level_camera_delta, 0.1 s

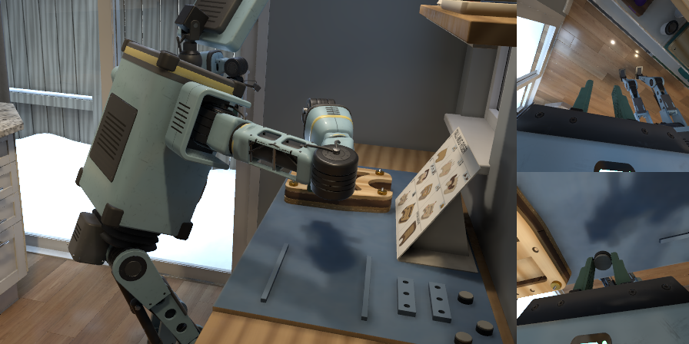R 179 506 1372, -1 100 -1, -24 -1 -97, 30. L -66 483 1943, 0 100 1, 14 1 -99, 35. Base. Camera 638, 2 33 94, 100 -5 0

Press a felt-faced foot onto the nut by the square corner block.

R482499563500500500490 L500500500500500500500 B500500500
